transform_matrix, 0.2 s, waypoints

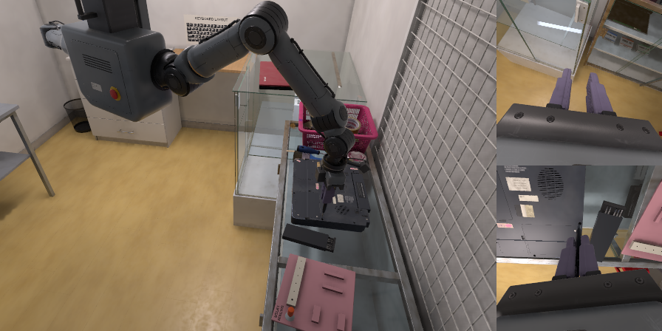R 91 -749 1085, 0 0 -100, -80 -60 0, 9. L 477 259 1164, 43 -61 -67, -82 -57 0, 26. Base. Camera -663 -917 1758, 68 42 -60, 53 -84 2
right matrix: 0.600 -0.800 0.005 0.091 -0.800 -0.600 -0.001 -0.749 0.004 -0.003 -1.000 1.085; gripper: 0.009
left matrix: 0.381 -0.820 0.426 0.477 -0.548 -0.572 -0.611 0.259 0.745 -0.001 -0.667 1.164; gripper: 0.026
base: 0.000 0.000 0.000

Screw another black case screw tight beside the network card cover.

right matrix: 0.600 -0.800 0.005 0.091 -0.800 -0.600 -0.001 -0.749 0.003 -0.003 -1.000 1.084; gripper: 0.000
left matrix: 0.381 -0.820 0.427 0.477 -0.548 -0.572 -0.611 0.259 0.745 -0.001 -0.667 1.164
